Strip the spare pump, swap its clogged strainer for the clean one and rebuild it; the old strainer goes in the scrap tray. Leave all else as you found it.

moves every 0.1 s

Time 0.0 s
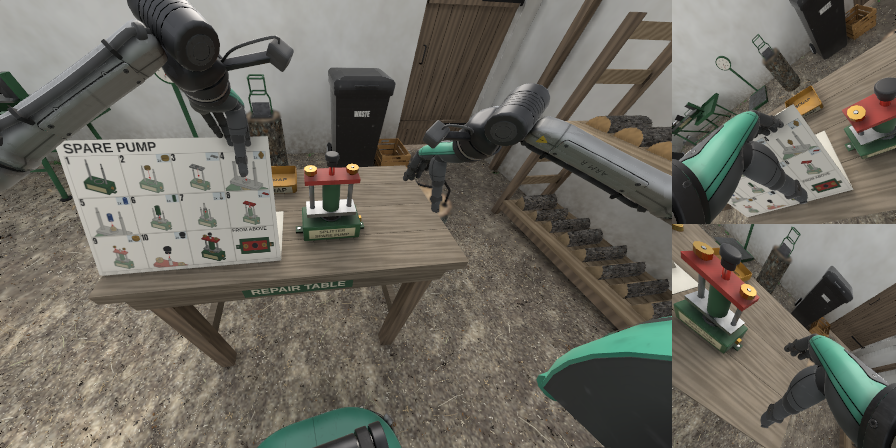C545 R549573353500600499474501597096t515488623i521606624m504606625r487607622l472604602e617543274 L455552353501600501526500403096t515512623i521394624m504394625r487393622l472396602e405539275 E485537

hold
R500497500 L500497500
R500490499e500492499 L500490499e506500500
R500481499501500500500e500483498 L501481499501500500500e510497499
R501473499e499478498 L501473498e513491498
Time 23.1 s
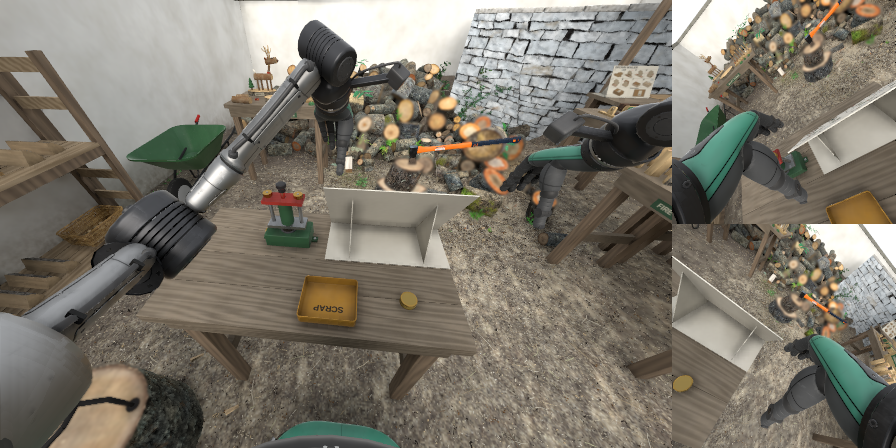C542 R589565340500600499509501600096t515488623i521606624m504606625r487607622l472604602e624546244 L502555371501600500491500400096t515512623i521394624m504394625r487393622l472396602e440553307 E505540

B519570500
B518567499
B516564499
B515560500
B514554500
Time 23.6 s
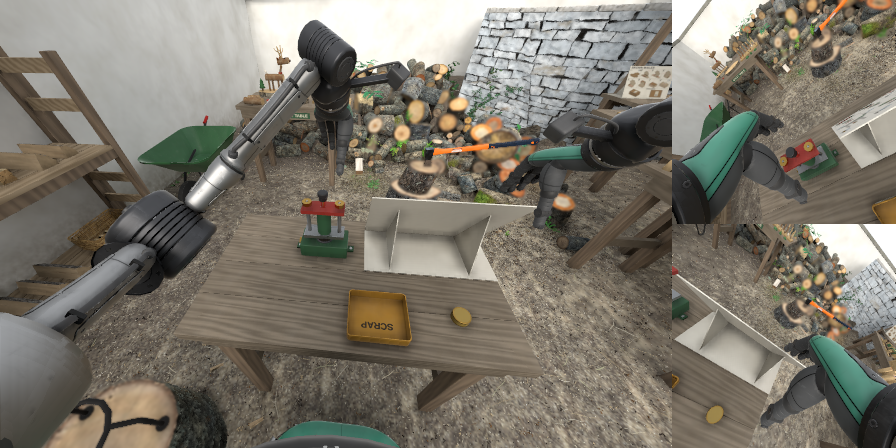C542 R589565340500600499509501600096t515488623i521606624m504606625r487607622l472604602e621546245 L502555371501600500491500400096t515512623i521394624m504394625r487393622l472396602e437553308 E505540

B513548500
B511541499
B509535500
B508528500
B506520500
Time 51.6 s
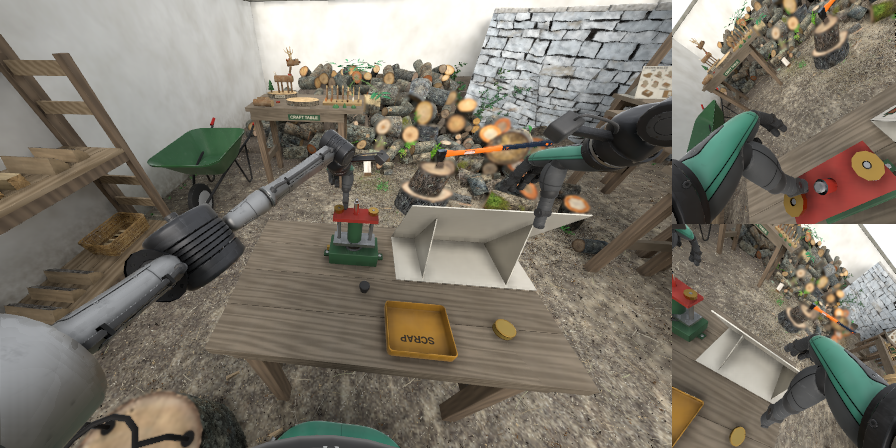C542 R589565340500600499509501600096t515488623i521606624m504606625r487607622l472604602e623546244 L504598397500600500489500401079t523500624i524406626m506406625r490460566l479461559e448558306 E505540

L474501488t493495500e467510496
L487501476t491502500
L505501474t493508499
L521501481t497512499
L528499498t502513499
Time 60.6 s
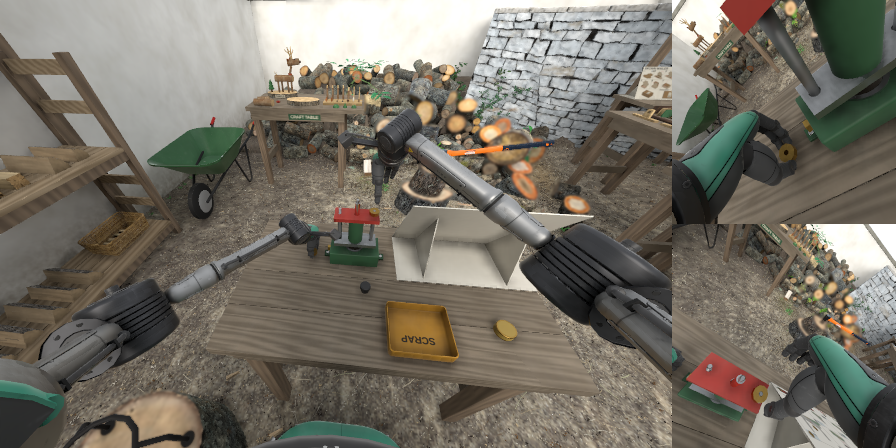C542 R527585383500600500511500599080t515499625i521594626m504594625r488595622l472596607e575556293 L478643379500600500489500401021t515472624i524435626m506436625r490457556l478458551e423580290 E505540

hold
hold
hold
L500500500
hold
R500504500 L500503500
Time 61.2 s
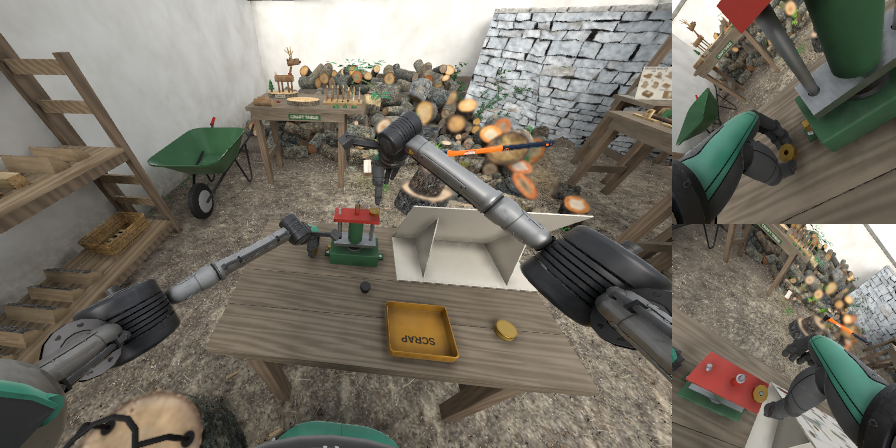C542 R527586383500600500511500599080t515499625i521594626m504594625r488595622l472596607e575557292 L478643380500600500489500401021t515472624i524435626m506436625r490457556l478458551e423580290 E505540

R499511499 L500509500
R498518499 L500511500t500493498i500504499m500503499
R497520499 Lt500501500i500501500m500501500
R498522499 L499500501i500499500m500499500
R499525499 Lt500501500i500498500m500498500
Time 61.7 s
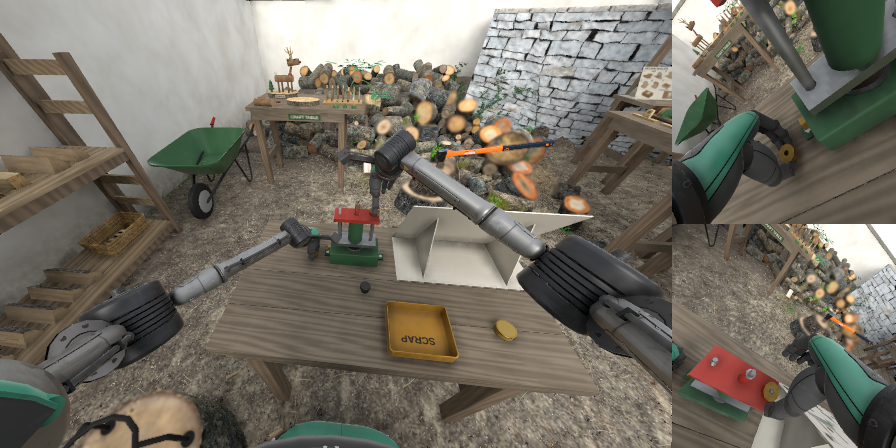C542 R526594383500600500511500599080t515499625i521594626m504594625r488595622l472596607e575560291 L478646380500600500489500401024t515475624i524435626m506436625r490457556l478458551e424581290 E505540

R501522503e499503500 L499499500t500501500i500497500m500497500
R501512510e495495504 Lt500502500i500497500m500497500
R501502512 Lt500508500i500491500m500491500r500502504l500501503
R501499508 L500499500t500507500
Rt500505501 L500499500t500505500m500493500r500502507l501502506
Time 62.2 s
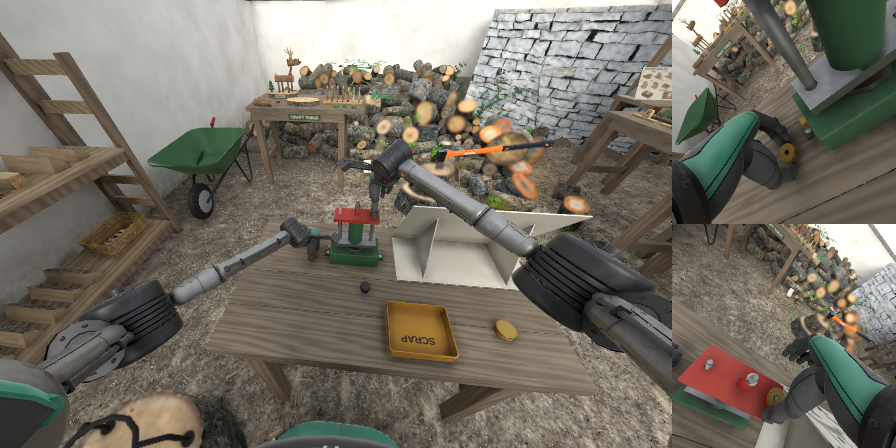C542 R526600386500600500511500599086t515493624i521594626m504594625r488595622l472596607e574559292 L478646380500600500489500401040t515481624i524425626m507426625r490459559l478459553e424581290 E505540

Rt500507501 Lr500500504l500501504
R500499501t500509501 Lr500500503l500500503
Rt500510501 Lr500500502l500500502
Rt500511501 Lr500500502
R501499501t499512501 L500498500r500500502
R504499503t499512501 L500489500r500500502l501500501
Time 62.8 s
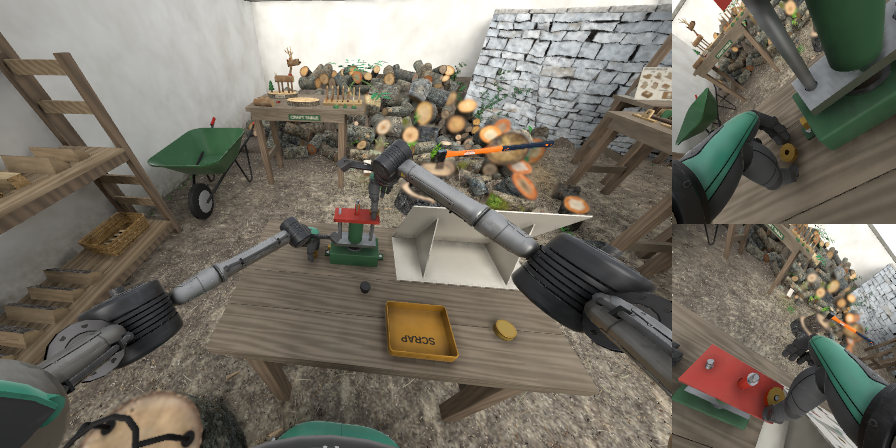C542 R526600386500600500511500599084t515495624i521594626m504594625r488595622l472596607e574560292 L478646380500600500489500401042t515482624i524424626m507424625r490459564l478460558e424581290 E505540

R508499505t499513501 L500480501
R510499507 L500474501r500501501l500500501
R510499509t497515501 L501476501l500501501
R508499511 L501484501
R505499512t500517502
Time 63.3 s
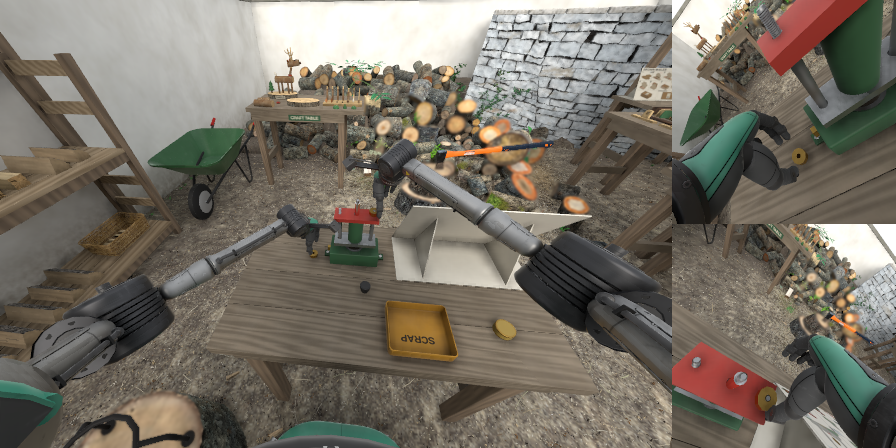C542 R530600388500600500511500599081t510497623i521594626m504594625r488595622l472596607e574559293 L478635380500600500489500401042t515482624i524424626m507424625r490460566l479461559e421578291 E505540

R500499508500500500500t504515502
Rt506509501 L499501501
Rt506503501
Rt506497500
R499499499t507493500
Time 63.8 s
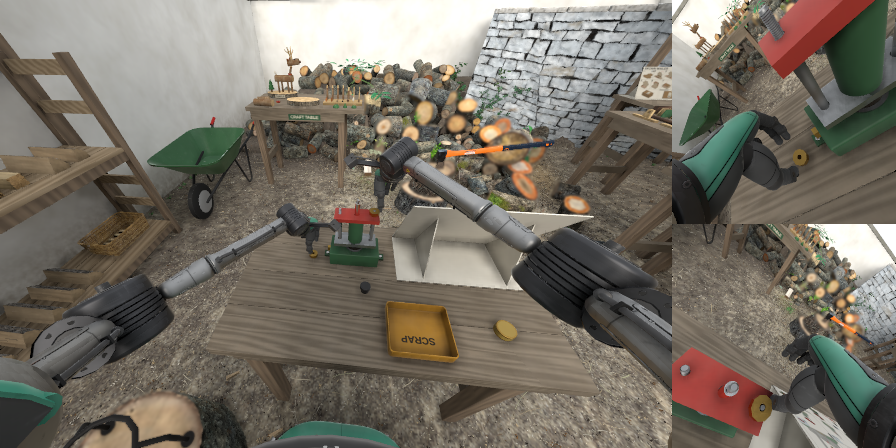C542 R530600390500600500511500599066t512513625i521594626m504594625r488595622l472596607e573558293 L478635380499600500489500401042t515482624i524424626m507424625r490460566l479461560e421578290 E505540

Rt507490500
Rt507488500
Rt507486499
R496499499t507485499
R494499506t507484498
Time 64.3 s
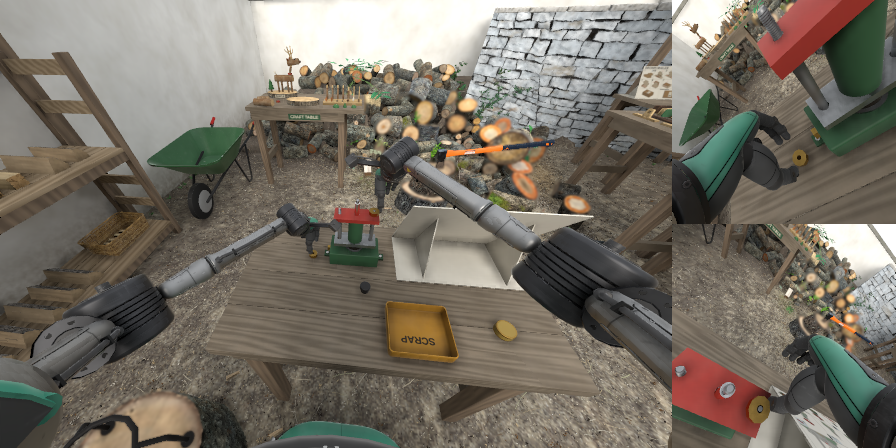C542 R531600390500600500511500599070t514509625i521594626m504594625r488595622l472596607e573558292 L478635380499600500489500401042t515482624i524424626m507424625r490460566l479461560e421578290 E505540

R489499513t507483498
R480499509t508485498e481487509
R472498499t510490498e488488507
R475498486e504493501
R486499475t511486498
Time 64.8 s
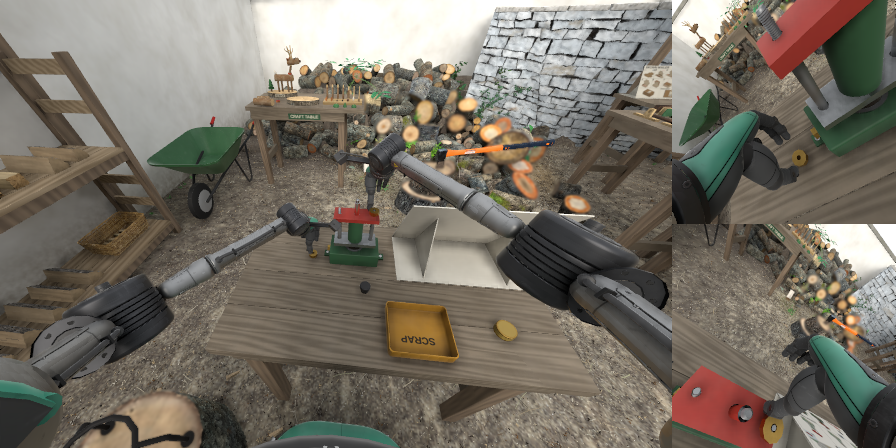C542 R524600393500600500510500599077t517502625i521594626m504594625r488595622l472596607e567553295 L478635379499600500489500401042t515482624i524424626m507424625r490460566l479461560e420578290 E505540

R507498475t502493499
R521499483t495505501
R526500499t493509502
R521500514t494508501
R507499524t495507501
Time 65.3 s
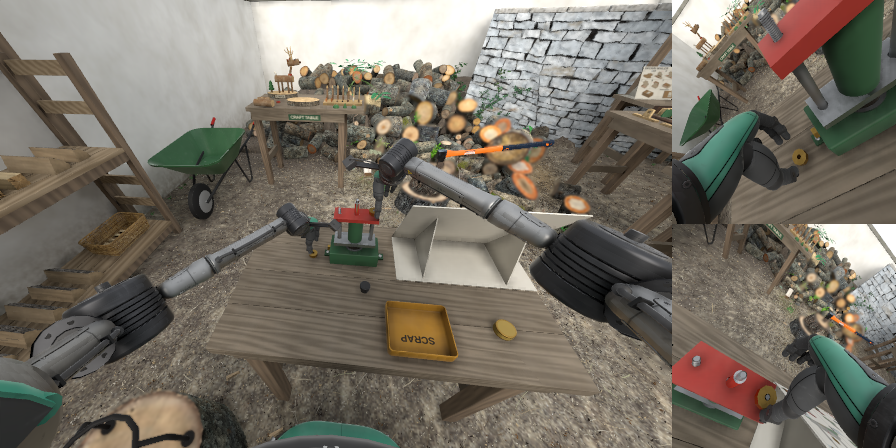C542 R529600387500600500511500599087t519492623i521594626m504594625r488595622l472596607e576554293 L478635380499600500489500401042t515482624i524424626m507424625r490460566l479461560e420578291 E505540

R492499525t497510502
R477499515t501510502
R471499502t505507501
R476499486t508503501
R489499476t507498500
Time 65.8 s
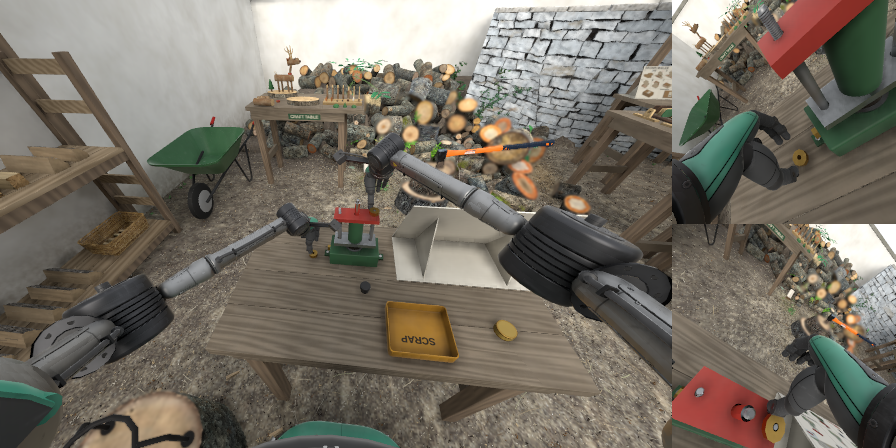C542 R524600393500600499510501599074t512505625i521594626m504594625r488595622l472596607e567552296 L478635380499600500489500401042t515482624i524424626m507424625r490460566l479461560e421578290 E505540

R508499476t502496500
R521500484t500495499
R527500500t496493499
R525500514t493497499
R512499525t492503500
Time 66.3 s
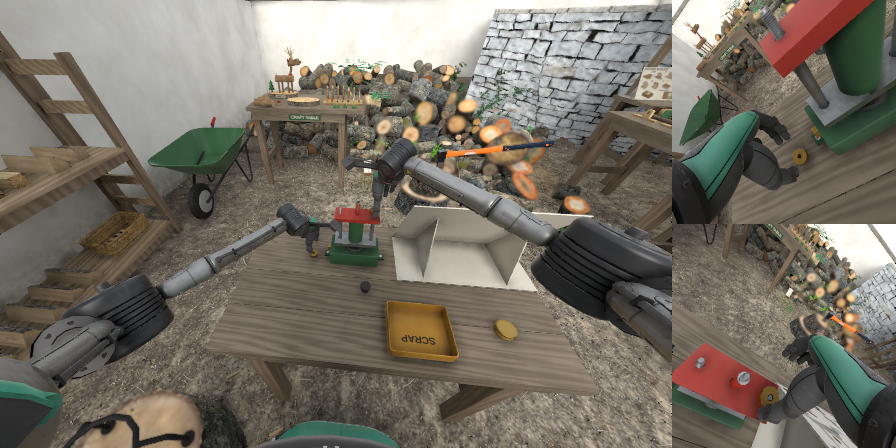C542 R530600387500600500511500599089t520490623i521594626m504594625r488595622l472596607e577553293 L478635380500600500489500401042t515482624i524424626m507424625r490460566l479461560e421578291 E505540

R496499528t492510501
R478500518t499509501
R471499503t503507501
R476498486
R487499475e515510494
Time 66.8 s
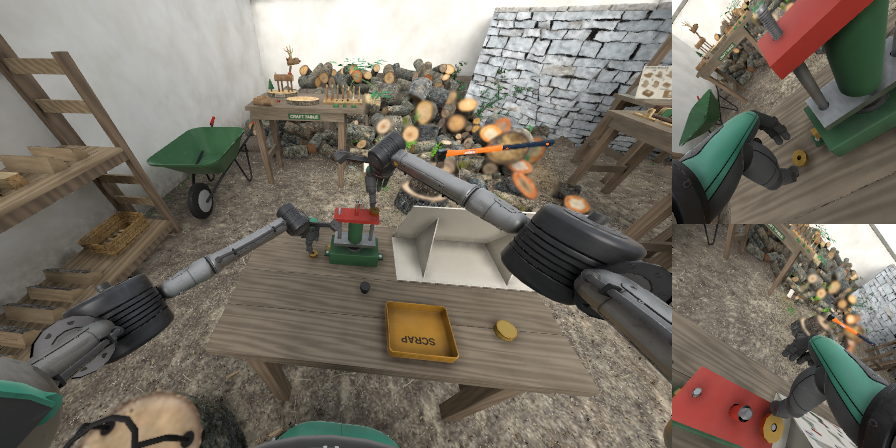C542 R523599392500600500510500599071t510508624i521594626m504594625r488595622l472596607e568551295 L478635379500600500489500401042t515482624i524424626m507424625r490460566l479461560e421578290 E505540

R506500475t507493500
R521500482t503487500
R528500499t499488499
R526500514t494492499
R512500525
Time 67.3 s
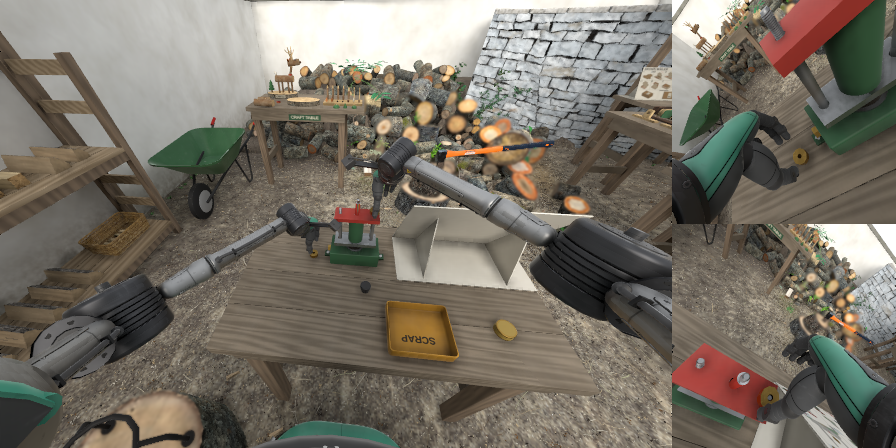C542 R530599388500600500511500599089t522489623i521594626m504594625r488595622l472596607e577554294 L478635380500600500489500401042t515482624i524424626m507424625r490460566l479461560e421578291 E505540

R496499528t493507501
R477500518t498509501
R470499503t503508501
R474499486
R486499475t508499501
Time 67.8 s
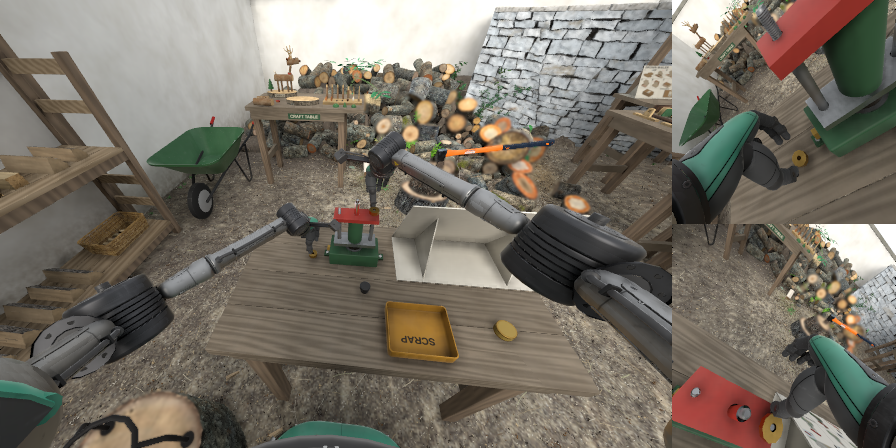C542 R524599393500600499510501599073t507506624i521594626m504594625r488595622l472596607e568551295 L478635379499600500489500401042t515482624i524424626m507424625r490460566l479461560e421578290 E505540

R506499474t508493500
R522499482t503490500
R528500499t500490499
R525500514t495493499
R511500525t494500500
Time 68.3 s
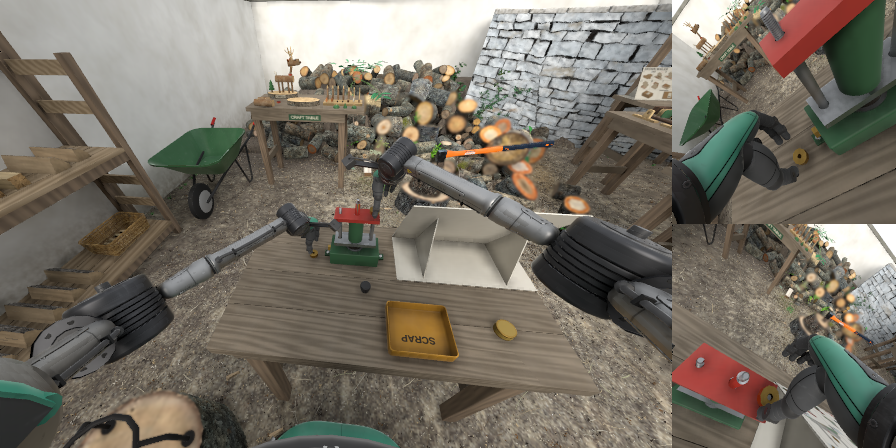C542 R529599387500600500511500599087t523492623i521594626m504594625r488595622l472596607e577553293 L478635380500600500489500401042t515482624i524424626m507424625r490460566l479461560e421578291 E505540

R495499528t494507501
R478499519t498509501
R470499504t503508502
R474498486t508505502e498506499
R486499475t509499501
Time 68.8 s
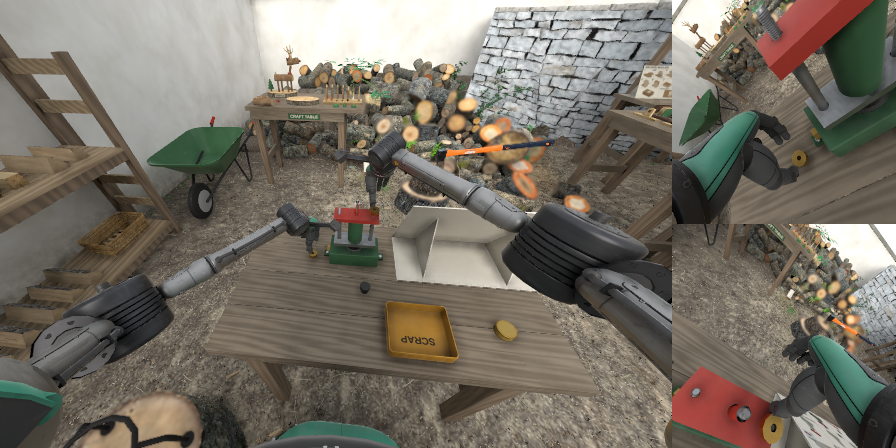C542 R523599392500600500510500599072t511507625i521594626m504594625r488595622l472596607e568551295 L478635379499600500489500401042t515482624i524424626m507424625r490460566l479461560e421578290 E505540

R507499474t507493500
R521499482t503490499
R528499499t499491499
R525500513t495495499
R515500515t495501500
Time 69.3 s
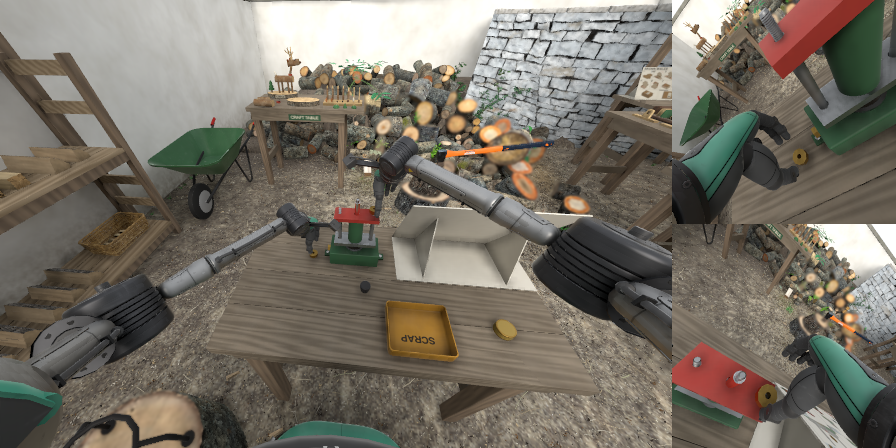C542 R531599388500600500511500599086t518493624i521594626m504594625r488595622l472596607e577553293 L478635380499600500489500401042t515482624i524424626m507424625r490460566l479461560e421578291 E505540

Rt497505500
Rt498505500
hold
Rt501504501
hold
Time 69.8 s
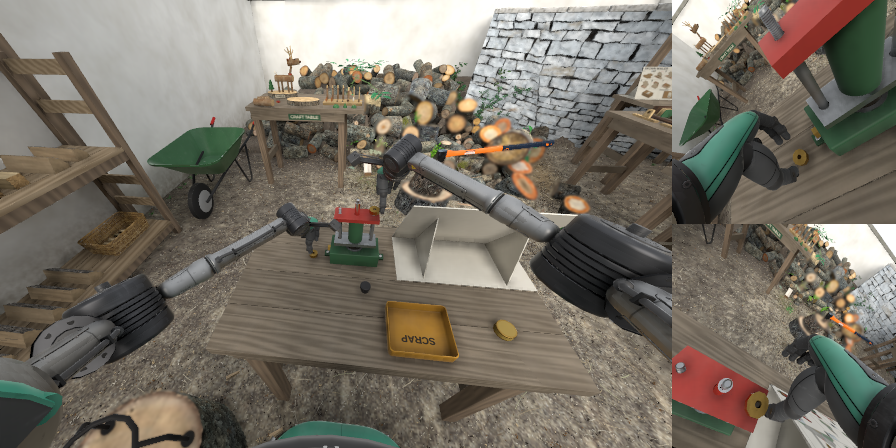C542 R532599389500600500511500599080t513499624i521594626m504594625r488595622l472596607e577553293 L478635380500600500489500401042t515482624i524424626m507424625r490460566l479461560e421578290 E505540

hold
Rt502501500
R500500500
R499500501t502500500
R494500510
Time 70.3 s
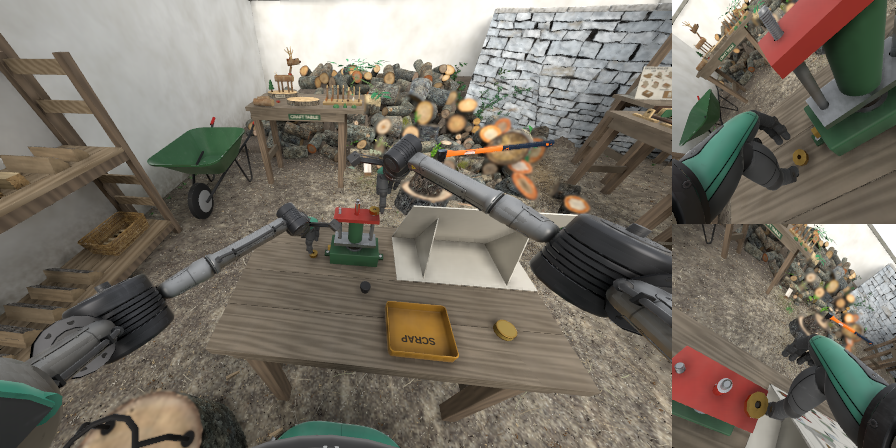C542 R532599389500600500511500599078t514501624i521594626m504594625r488595622l472596607e577553293 L478635380500600500489500401042t515482624i524424626m507424625r490460566l479461560e421578290 E505540

R487499517t502499500
R478499513t503499500
R473500501
R479500486t503496500
R492499476t501496500
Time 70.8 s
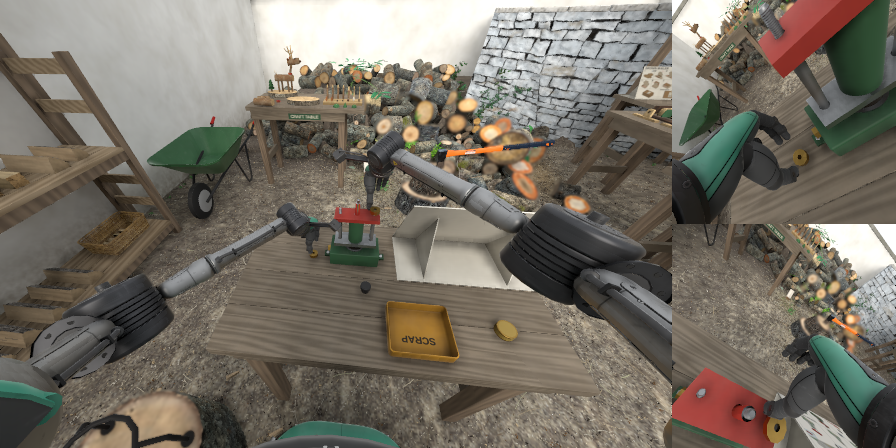C542 R523599392500600500511500599079t517500624i521594626m504594625r488595622l472596607e568551296 L478635380500600500489500401042t515482624i524424626m507424625r490460566l479461560e421578290 E505540

R510500476t499498500
R522500484t498500500
R526500500
R522500515t496504500
R507500525
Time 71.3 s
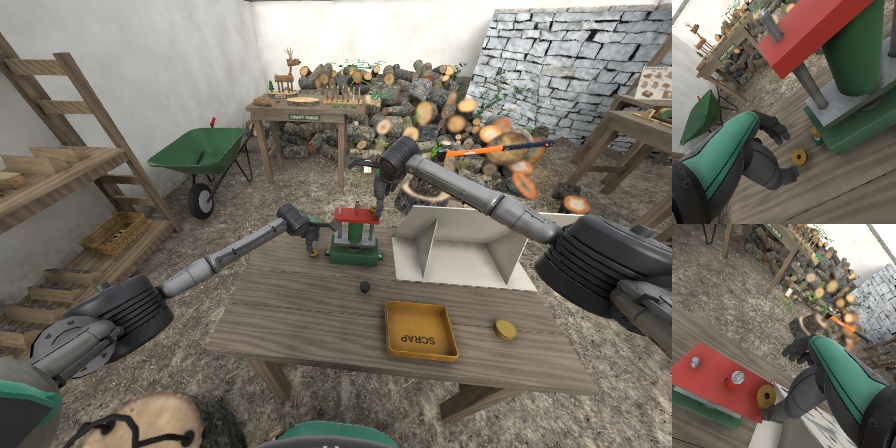C542 R531599388500600500511500599083t513496624i521594626m504594625r488595622l472596607e577552293 L478635380499600500489500401042t515482624i524424626m507424625r490460566l479461560e421578291 E505540

R492500525t501506501
R478499514
R473499500t503501501
R479499485t503499500e500507498
R492500476t502497500
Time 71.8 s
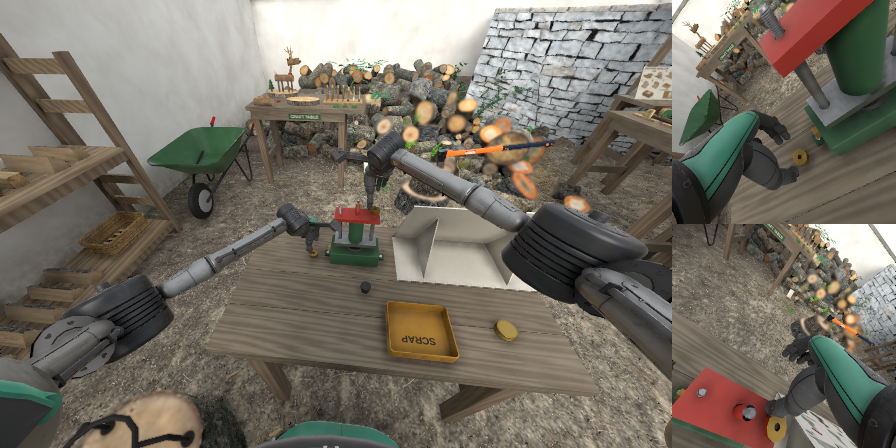C542 R524599393500600500511500599076t515503625i521594626m504594625r488595622l472596607e568551296 L478635380500600500489500401042t515482624i524424626m507424625r490460566l479461560e421578290 E505540

R510500477
R522500484t499497500
R527500500
R523500515t495501500
R508500525t497505500
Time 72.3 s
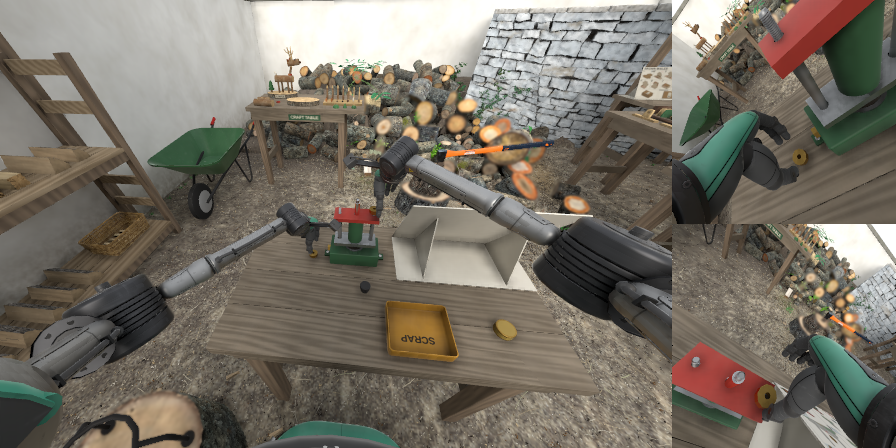C542 R531599388500600500511500599084t514495624i521594626m504594625r488595622l472596607e577553293 L478635380499600500489500401042t515482624i524424626m507424625r490460566l479461560e421578291 E505540

R492500525
R478500514t501504500
R473499500t503501500
R478498485t503499500
R489499476t502497500
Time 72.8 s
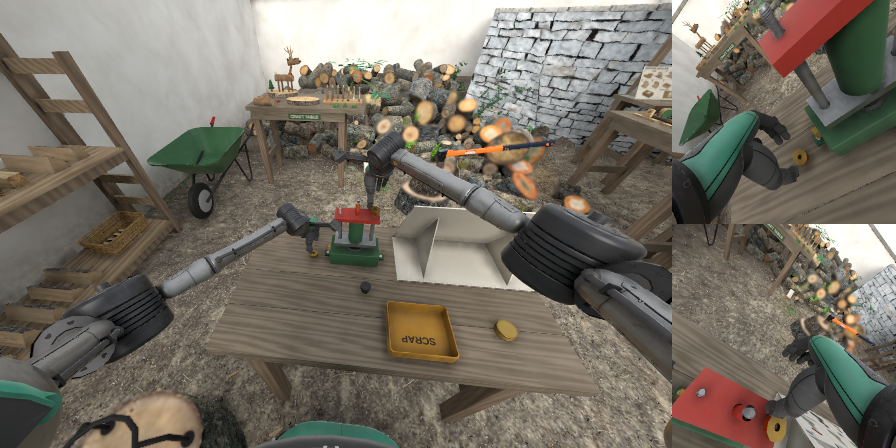C542 R523599392500600500511500599076t515503624i521594626m504594625r488595622l472596607e568551296 L478635380500600500489500401042t515482624i524424626m507424625r490460566l479461560e421578290 E505540

R496501475t501497500
R497502480500502500500t500503500i500499500m500497500r500497500
R499501486500508500500t499509500i500493500m500492500r500492500l500495502
R503499489499515500500t499512500i500490500m500488500r500488500l500492503
R506497489499519500500t499511500i500490500m500488500r500488500l500491502e497504500
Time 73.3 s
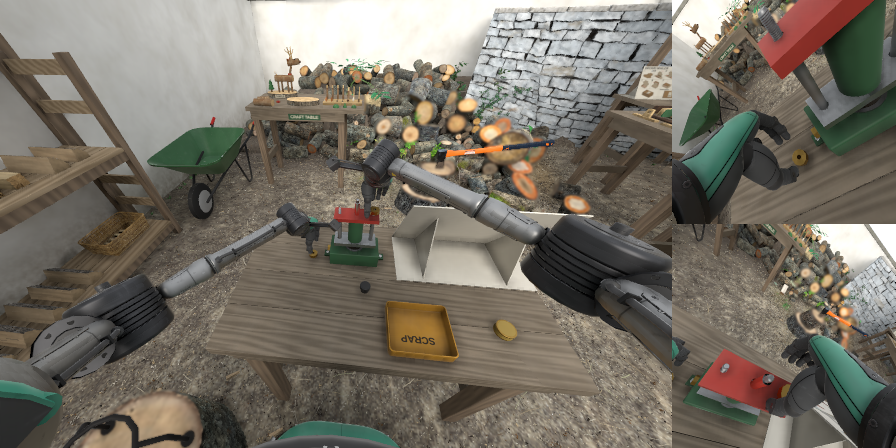C542 R522599383500600500521500598064t515508625i521588626m504587625r488588622l472592608e574553294 L478635380500600500489500401042t515482624i524424626m507424625r490460566l479461560e421578290 E505540

R506497489500520500500t500510500i500490500m500488500r500488500l500490501
R506498488500520500500t500503500i500491500m500495500r500495500l500489500
R506499490500519500500t500502500i500496500m500496500r500495500l500496500e497496502
R504499493500512500500t500502500i500496500m500498500l500496500
Ri500498499
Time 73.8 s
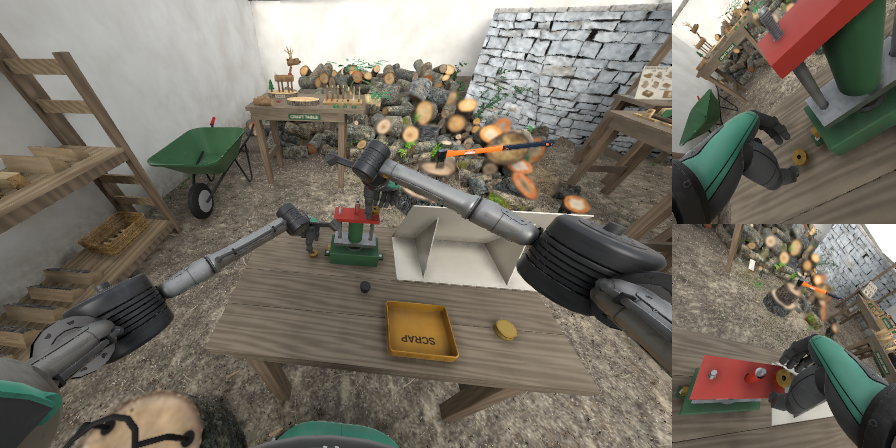C542 R525598378500600501550500587046t515516625i521577626m504576625r488577622l472580609e573553294 L478635380499600500489500401042t515482624i524424626m507424625r490460566l479461560e421578290 E505540

Rt500501500l500499500
Rt500502500i500497500m500499500r500496500l500496500
Rt501507499i500496500m500498500r500493500l500493500
Rt500505500m500495500r500495500l500496500
Rt500509500i500492500m500490500r500495500l500493500
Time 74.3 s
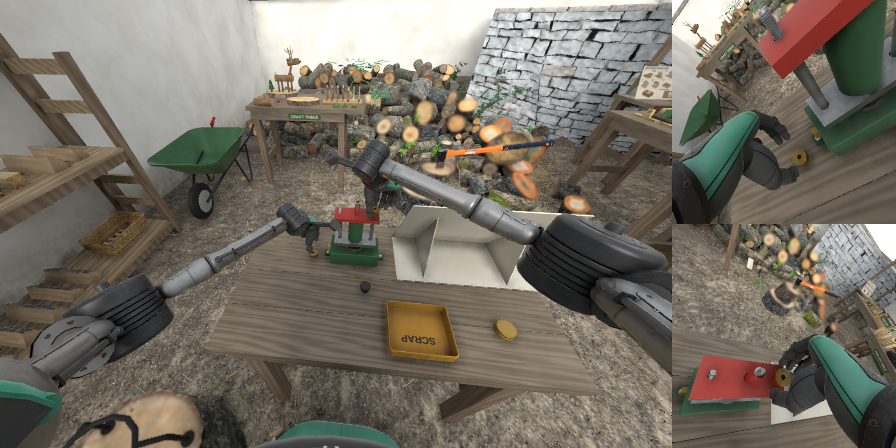C542 R525598378500600500550500586035t515522624i521572625m504573625r488570622l472573609e573553294 L478635380499600500489500401042t515482624i524424626m507424625r490460566l479461560e421578290 E505540

Rt500505500i500495500m500494500r500497500l500496500
Rt500506499m500499499r500495500l500495500
Rt501511498i500494499m500498499r500494500l500495500
Rt501513496i500493498
R500500500499496500500t500507499i500495499
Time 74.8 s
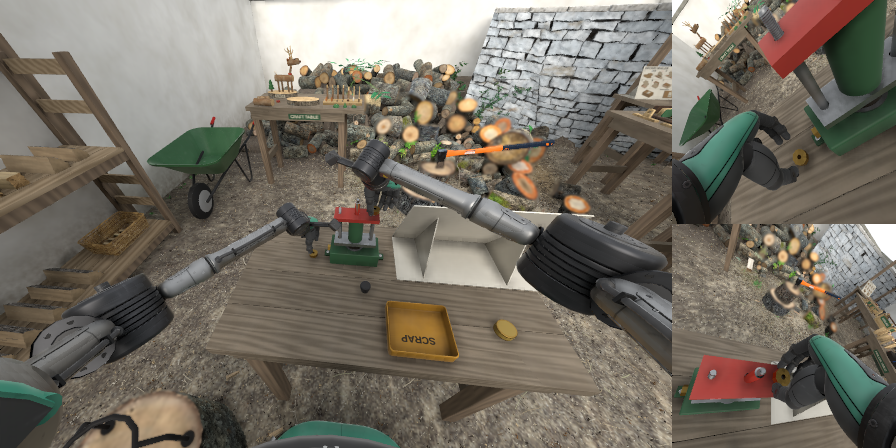C542 R525598378500600500550500586023t516529624i521566625m504568625r488564622l472567609e573553294 L478635380500600500489500401042t515482624i524424626m507424625r490460566l479461560e421578290 E505540

R500500500499478500500t500507498i500495499m500497499r500498500l500497500
R501499500500460500500m500496499
R502494500501466500500t500509498i500495499
R502489500501484500500t501511497i500495498
R500485501500496500500t500513497i499494499
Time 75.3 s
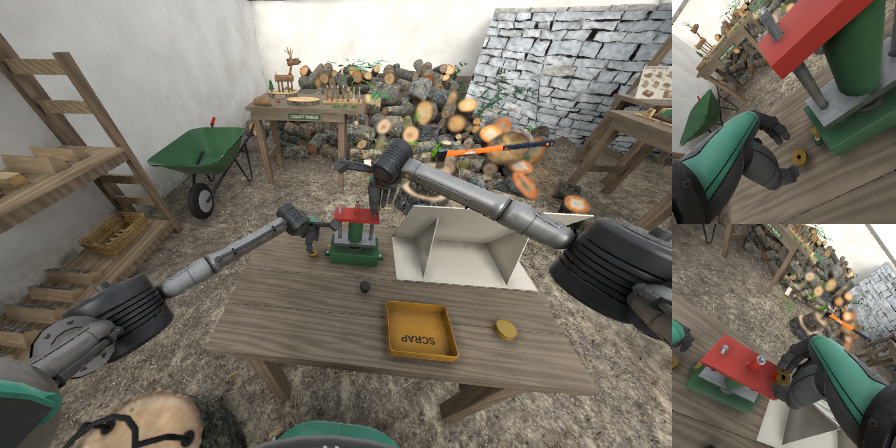C542 R525596378500600500512500599021t516529624i521564625m504567625r488561622l472563609e582552291 L478635380499600500489500401042t515482624i524424626m507424625r490460566l479461560e420578290 E505540

R499486501m500496499
R500490500r500499500
Ri500492498m500494499r500498500l501499500
Rm501494498
hold
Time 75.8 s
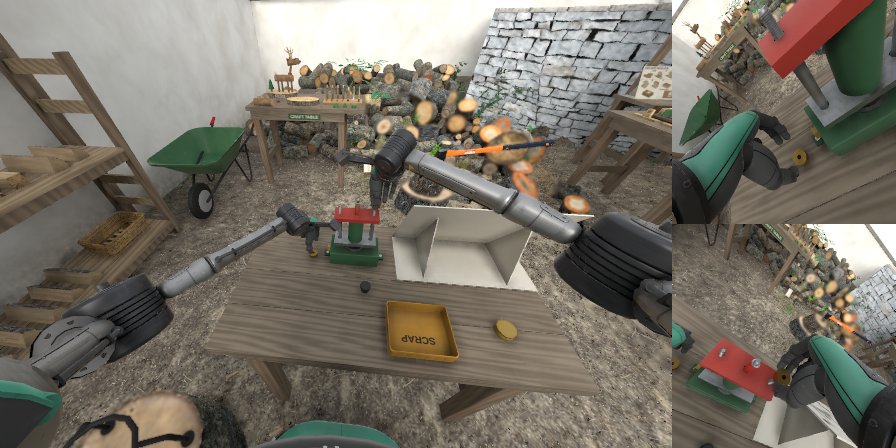C542 R525592378500600500511500599020t515530624i521565626m504567626r488560622l473562609e582551292 L478635380499600500489500401042t515482624i524424626m507424625r490460566l479461560e421578290 E505540

hold
R499499500
R499497498
R498487486
R497478471
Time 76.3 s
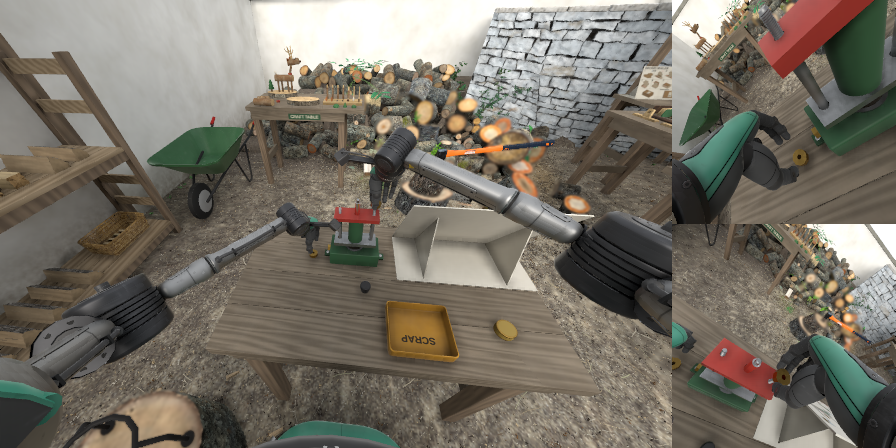C542 R525591376500600500511500599020t515530624i522564626m504567625r488560622l473562609e583550291 L478635380500600500489500401042t515482624i524424626m507424625r490460566l479461560e421578290 E505540

R495480456
R494491445e523505486
R496500440
R500504441 L500496500t500502500i500498500m500498500
R510510445 L503478500t500508500i500492500m500492500
